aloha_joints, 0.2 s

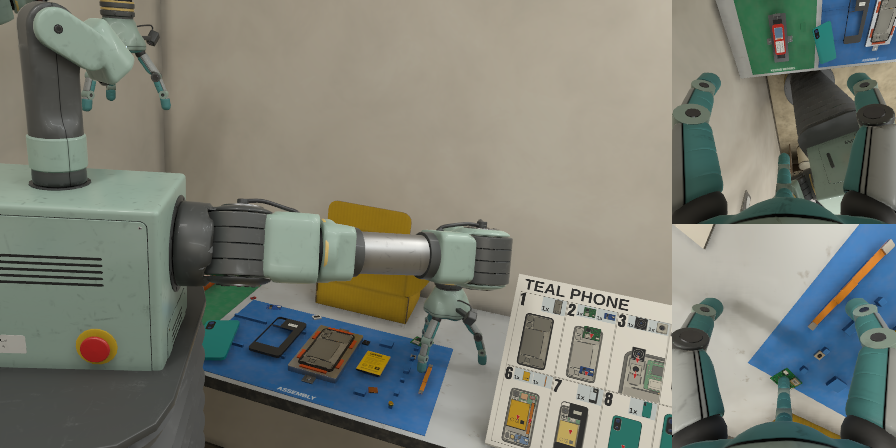R joints 64 81 -81 79 -122 96 75, 357 -620 24, -13 -3 -99, 27 96 -6, 142, tips 0 -80 147, 69 40 146, -70 40 147. L joints 135 11 -99 65 -101 137 -84, 466 46 495, 0 0 -100, 0 -100 0, 142, tips 0 82 147, 71 -41 147, -71 -41 147. Torso joints 355. Base. Camera -669 -278 666, 94 -9 -33, -7 -100 7
[2.350, 0.186, -1.731, 1.139, -1.770, 2.397, -1.474, 1.00, 0.000, 0.082, 0.147, 0.071, -0.041, 0.147, -0.071, -0.041, 0.147, 1.112, 1.415, -1.409, 1.382, -2.122, 1.668, 1.315, 1.00, 0.000, -0.080, 0.147, 0.069, 0.040, 0.146, -0.070, 0.040, 0.147, 0.355, 0.000, 0.000, 0.000]

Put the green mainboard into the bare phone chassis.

[2.350, 0.184, -1.731, 1.138, -1.770, 2.398, -1.475, 1.00, 0.000, 0.082, 0.147, 0.071, -0.041, 0.147, -0.071, -0.041, 0.147, 1.101, 1.426, -1.413, 1.306, -2.104, 1.658, 1.236, 0.99, 0.000, -0.080, 0.147, 0.069, 0.040, 0.146, -0.066, 0.037, 0.148, 0.355, 0.000, 0.000, 0.000]
